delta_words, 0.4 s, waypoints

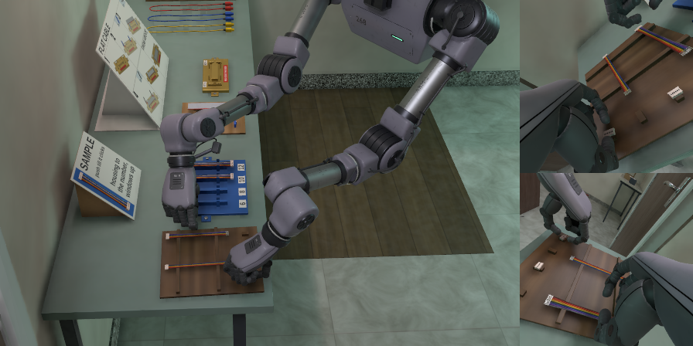R -147 1089 1176, 14 99 0, -10 2 -99, 8, tips 15 30 108, 22 63 110, 5 44 74, -11 40 66, -27 37 59. L -17 1131 1034, 3 100 -5, 99 -2 16, 9, tips 15 -30 108, 22 -63 109, 5 -44 74, -11 -40 66, -27 -38 59. Base. Camera 1146, 0 62 78, 100 -1 0

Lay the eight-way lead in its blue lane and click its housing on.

R close 1t500500500i500500500m500500500r500500500l500500500 L up 44 open 1t500500500i500500500m500500500r500500500l500500500
